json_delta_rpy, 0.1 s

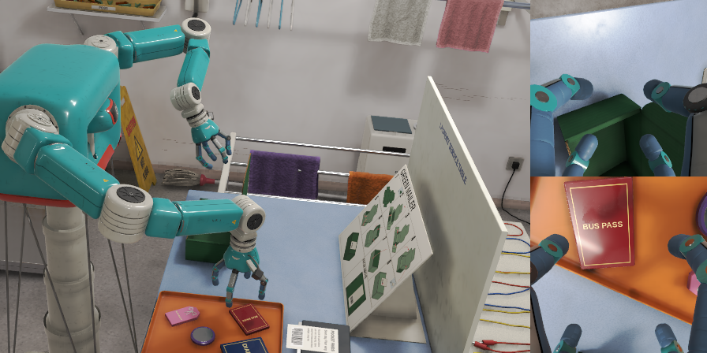R 526 -302 77, -1 0 -100, -96 28 1, 103, tips 0 -58 123, 58 0 123, 0 58 123, -59 0 123. L 416 185 164, 50 -4 -86, 69 63 37, 58, tips 0 36 123, 36 0 123, 0 -36 123, -36 0 123. Base. Camera 574 -1538 1087, -1 87 -49, 99 6 9

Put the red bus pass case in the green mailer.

{"right": {"position": {"x": 6.9, "y": -7.9, "z": -2.4}, "rotation": {"roll": -0.1, "pitch": 0.1, "yaw": 1.0}}}
